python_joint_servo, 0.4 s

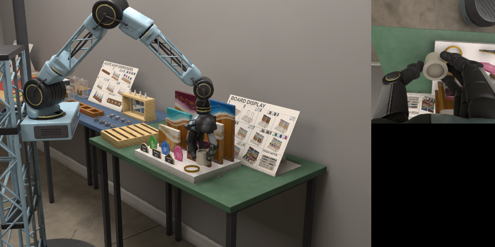R joints 33 41 18 97 -17 44 -132, 720 -240 123, 1 0 -100, -57 82 -1, 50, tips 0 -33 177, 30 24 179, 0 40 179, -30 25 179. Torso joints 528. Base. Camera 458 -2060 812, 10 95 -29, 99 -10 0
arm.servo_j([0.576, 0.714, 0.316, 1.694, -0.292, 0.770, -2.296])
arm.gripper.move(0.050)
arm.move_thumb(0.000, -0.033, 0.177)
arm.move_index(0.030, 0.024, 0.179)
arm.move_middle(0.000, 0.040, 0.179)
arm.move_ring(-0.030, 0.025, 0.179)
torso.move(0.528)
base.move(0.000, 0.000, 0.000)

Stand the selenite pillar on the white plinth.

arm.servo_j([0.523, 0.670, 0.288, 1.833, -0.281, 0.677, -2.247])
arm.gripper.move(0.035)
arm.move_thumb(0.000, -0.013, 0.171)
arm.move_index(0.030, 0.018, 0.177)
arm.move_middle(0.000, 0.026, 0.177)
arm.move_ring(-0.030, 0.018, 0.177)
